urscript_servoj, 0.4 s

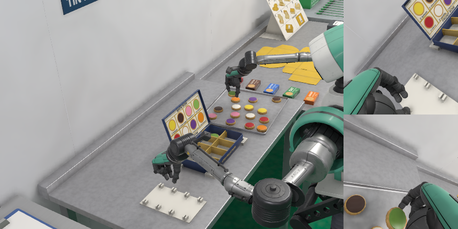R joints 83 61 -80 89 -129 68 -118, 612 -369 74, 1 0 -100, 89 -46 1, 25, tips 15 18 124, 15 73 125, 6 44 67, -9 41 59, -21 40 54. L joints 38 87 -28 111 88 -57 2, 485 359 130, 0 -1 -100, -93 36 0, 14, tips 15 -32 124, 23 -62 126, 7 -61 125, -10 -40 66, -21 -39 59. Torso joints 255. Base. Camera -230 1365 1089, 49 -71 -50, -84 -53 -7
servoj([1.4524, 1.0649, -1.3939, 1.5611, -2.2506, 1.1869, -2.0560]) # right
rq_move(188) # right
set_thumb([0.015, 0.018, 0.124]) # right
set_index([0.015, 0.073, 0.125]) # right
set_middle([0.006, 0.044, 0.067]) # right
set_ring([-0.009, 0.041, 0.059]) # right
set_little([-0.021, 0.040, 0.054]) # right
servoj([0.6588, 1.5206, -0.4893, 1.9460, 1.5335, -0.9890, 0.0401]) # left
rq_move(217) # left
set_thumb([0.015, -0.032, 0.124]) # left
set_index([0.023, -0.062, 0.126]) # left
set_middle([0.007, -0.061, 0.125]) # left
set_ring([-0.010, -0.040, 0.066]) # left
set_little([-0.021, -0.039, 0.059]) # left
set_torso([0.255])
set_base([0.000, 0.000, 0.0000])

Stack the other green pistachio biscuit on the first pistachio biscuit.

servoj([1.4851, 0.9362, -1.3883, 1.7506, -2.3135, 1.4754, -1.7682]) # right
rq_move(227) # right
set_thumb([0.015, 0.023, 0.124]) # right
set_index([0.015, 0.068, 0.124]) # right
set_ring([-0.010, 0.041, 0.060]) # right
rq_move(218) # left
set_index([0.023, -0.061, 0.126]) # left
set_middle([0.007, -0.062, 0.125]) # left
set_base([0.000, 0.000, 0.0001])
